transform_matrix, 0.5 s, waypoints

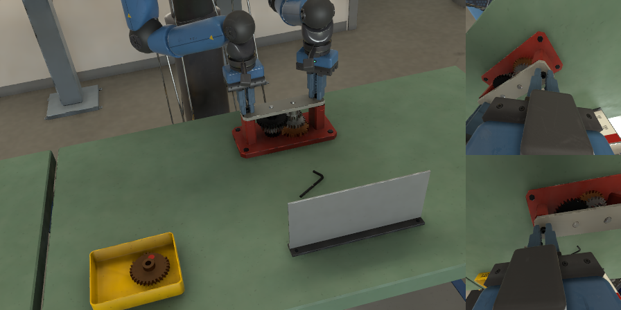R 349 -86 117, 0 0 -100, 27 96 0, 12. L 407 97 117, 0 0 -100, 88 48 0, 12. Base. Camera 1275 -585 807, -70 34 -63, 50 86 -10
right matrix: -0.964 0.267 0.003 0.349 0.267 0.964 0.001 -0.086 -0.003 0.002 -1.000 0.117; gripper: 0.012
left matrix: -0.477 0.879 0.001 0.407 0.879 0.477 0.004 0.097 0.003 0.003 -1.000 0.117; gripper: 0.012
base: 0.000 0.000 0.000

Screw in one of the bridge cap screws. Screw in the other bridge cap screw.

right matrix: -0.259 0.966 -0.003 0.349 0.966 0.259 0.000 -0.087 0.001 -0.003 -1.000 0.117; gripper: 0.007
left matrix: 0.510 0.860 0.001 0.407 0.860 -0.510 0.007 0.097 0.007 -0.003 -1.000 0.117; gripper: 0.006
